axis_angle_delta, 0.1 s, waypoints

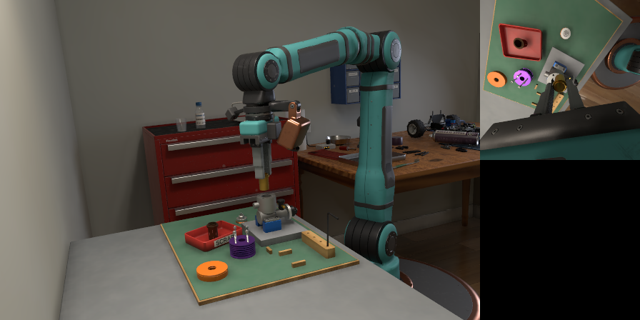R 497 222 155, 0 0 -100, -73 -69 0, 25. Camera 803 1072 372, -28 -94 -20, -95 30 -8

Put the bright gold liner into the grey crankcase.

position: 0.4 1.7 -0.5; rotation: 0.30 -0.54 0.78 0.5; gripper: 2.0
